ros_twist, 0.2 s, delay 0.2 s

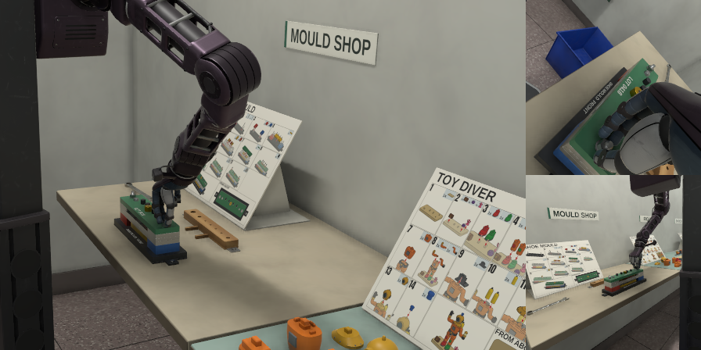R 195 -157 87, 1 -1 -100, 14 99 -1, 11, tips 12 25 105, 20 49 106, 5 50 105, -8 34 55, -18 32 50. Base. Camera -674 -1326 594, 68 68 -27, 72 -70 4

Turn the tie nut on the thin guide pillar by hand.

twist: {linear: {x: 0.000, y: 0.000, z: 0.000}, angular: {x: 0.00, y: 0.00, z: 0.00}}
gripper: {position: 0.000}
thumb: {thumb_x: 0.006, thumb_y: 0.033, thumb_z: -0.010}
index: {index_x: -0.002, index_y: 0.005, index_z: -0.007}
middle: {middle_x: 0.000, middle_y: 0.009, middle_z: -0.004}
ring: {ring_x: 0.000, ring_y: 0.000, ring_z: -0.005}
little: {little_x: 0.000, little_y: 0.000, little_z: 0.000}
cmd_vel: {linear: {x: 0.000, y: 0.000}, angular: {z: 0.00}}
